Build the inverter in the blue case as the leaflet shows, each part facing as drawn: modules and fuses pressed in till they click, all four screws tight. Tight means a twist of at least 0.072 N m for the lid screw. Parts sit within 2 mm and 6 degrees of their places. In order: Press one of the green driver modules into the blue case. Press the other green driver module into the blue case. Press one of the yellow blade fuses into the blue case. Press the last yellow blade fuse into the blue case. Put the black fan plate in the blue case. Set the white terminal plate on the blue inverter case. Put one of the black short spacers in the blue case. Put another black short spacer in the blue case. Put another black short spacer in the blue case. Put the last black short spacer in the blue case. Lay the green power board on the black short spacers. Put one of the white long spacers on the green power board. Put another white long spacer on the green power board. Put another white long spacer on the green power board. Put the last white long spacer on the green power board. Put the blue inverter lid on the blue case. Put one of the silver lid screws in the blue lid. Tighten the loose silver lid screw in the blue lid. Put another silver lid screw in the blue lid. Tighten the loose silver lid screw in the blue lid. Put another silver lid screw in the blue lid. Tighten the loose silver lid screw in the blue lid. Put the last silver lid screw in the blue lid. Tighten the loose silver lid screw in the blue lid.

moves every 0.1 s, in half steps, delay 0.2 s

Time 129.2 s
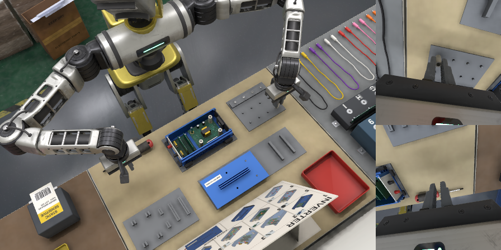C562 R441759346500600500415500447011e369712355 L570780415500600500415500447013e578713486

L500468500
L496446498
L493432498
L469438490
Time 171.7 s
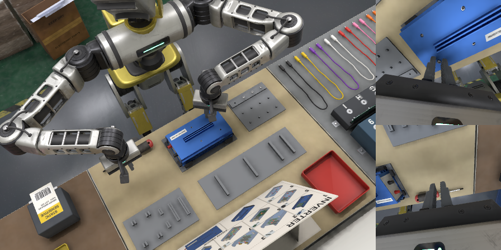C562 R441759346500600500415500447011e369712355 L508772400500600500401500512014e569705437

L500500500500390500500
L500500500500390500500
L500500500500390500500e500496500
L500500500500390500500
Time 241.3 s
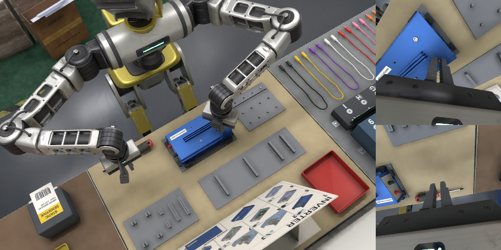C562 R441759346500600500415500447011e369712355 L516772386500600500587500451008e566698435

L501500501500610500500
L503500500499610499500
L503500500499610499500e501502501
L503500500500610500500
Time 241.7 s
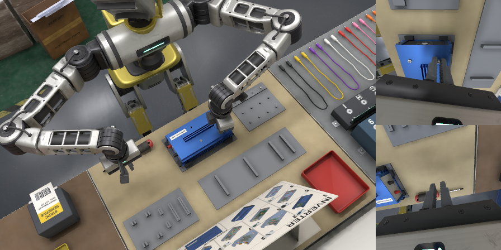C562 R441759346500600500415500447011e369712355 L516772386500600500523500403008e567700435

L503500500500610500500
L503500500499610499500
L503500500499610499500e500500500
L503500500499610499500
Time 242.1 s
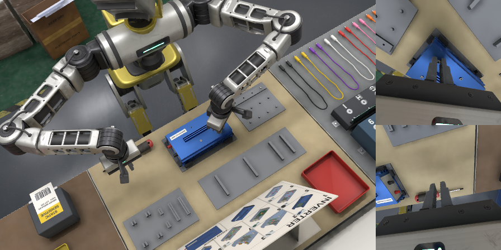C562 R441759346500600500415500447011e369712355 L516772387499600500443500418008e567701435

L503500500499610499500
L503500500500602500500
L503500500500564500500
hold
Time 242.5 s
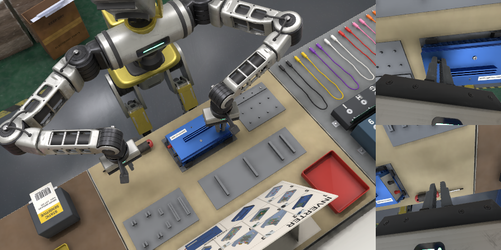C562 R441759346500600500415500447011e369712355 L516772387499600500401499487008e568702435

hold
hold
L501500499500500497514
L501500499500500497506
L500500500500498500500
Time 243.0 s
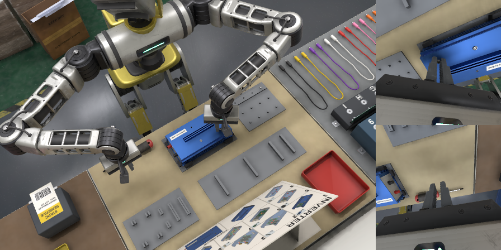C562 R441759346500600500415500447011e369712355 L516772387499600500400499506008e568703436

hold
L500500500500474500500
L500500500500432500500e497488500
L500500500500402500500
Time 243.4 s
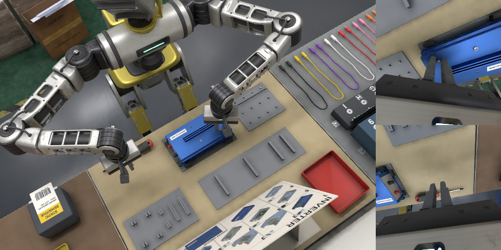C562 R441759346500600500415500447011e369712355 L516772387500600500400500505014e568703435

L500498500500390500500
L500500500500390500500
L500500500500390500500
L500500500501390501500e499492499
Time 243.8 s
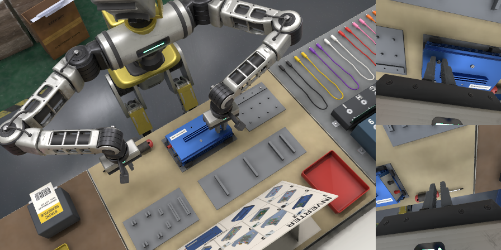C562 R441759346500600500415500447011e369712355 L516772387500600500412500452014e567701435

L500500500501390501500
L500500500500390500500
L500500500500390500500
L500498500500390500500e497490500
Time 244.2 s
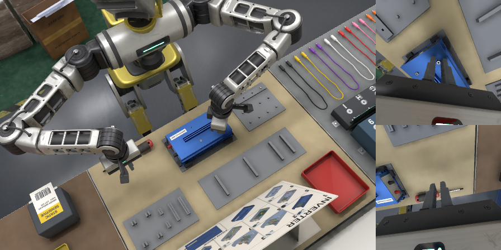C562 R441759346500600500415500447011e369712355 L516772387500600500487500401014e567700435

L500500500500390500500
L500500500500390500500
L500500500500390500500e496490498
L500500500500390500500
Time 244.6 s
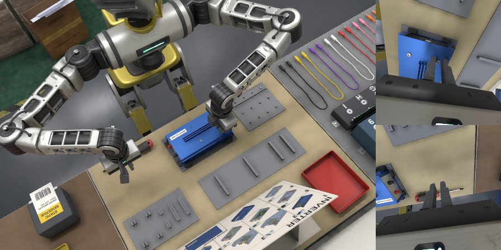C562 R441759346500600500415500447011e369712355 L516772387500600500565500424014e567699435

L499500499500390500500
L500500500501390501500e496490498
L500500500501390501500
L500498500500390500500
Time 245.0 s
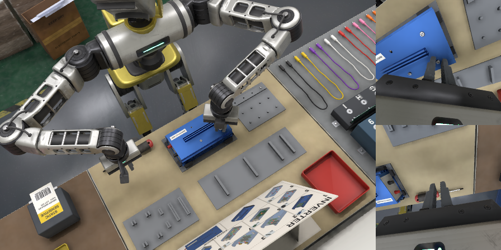C562 R441759346500600500415500447011e369712355 L516772386500600500600500497014e566697435

L500500500501390499500
L500500500501390499500
L500500500500390500500e494484500
L500500500500414500500
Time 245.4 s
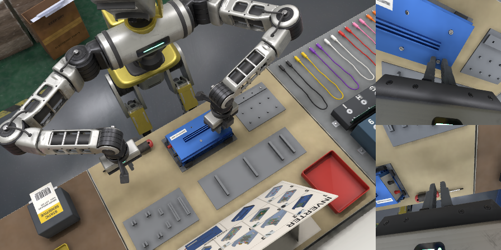C562 R441759346500600500415500447011e369712355 L516772387500600500569500572014e566695435

L500500500500458500500
L500500500
hold
L500500500500502500486
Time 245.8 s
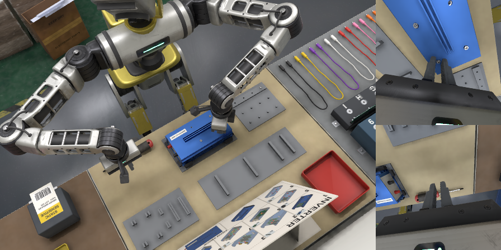C562 R441759346500600500415500447011e369712355 L516772386500600500516500599014e565693434

hold
hold
hold
L501500501500524500500
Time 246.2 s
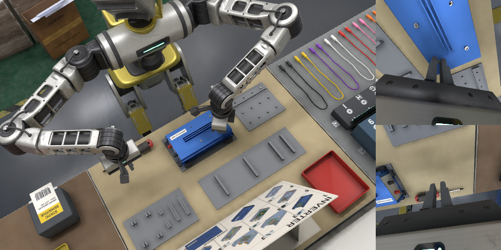C562 R441759346500600500415500447011e369712355 L516772386500600500517500599008e565693434

L501500501500568500500
L501500501500600500500
L501500501500610500500
L501500501500610500500e503508500
